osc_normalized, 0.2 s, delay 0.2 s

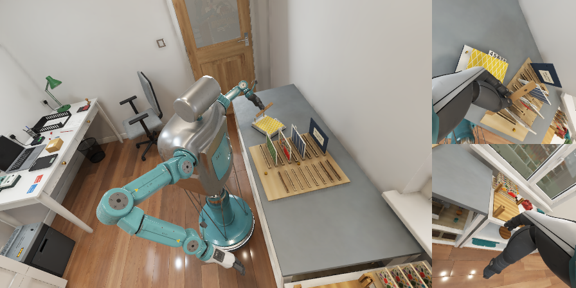R 322 -467 163, 0 0 -100, 100 0 0, 96, tips 15 -12 123, 21 106 124, 4 106 125. L 236 512 205, 64 -76 -13, -26 -37 89, 0, tips 15 -39 124, 22 -52 126, 4 -55 125. Base. Camera 549 -661 1076, -40 61 -68, 91 37 -20

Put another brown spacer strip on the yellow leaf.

[0.000, 0.000, 0.000, 0.000, 0.000, 0.000, -1.00, 0.000, 0.000, 0.000, 0.000, 0.000, 0.000, 0.000, 0.000, 0.000, -0.108, 0.152, -0.181, -0.135, 0.128, 0.140, 1.00, 0.000, 0.000, 0.000, 0.000, 0.000, 0.000, 0.000, 0.000, 0.000, 0.000, 0.000, 0.000]
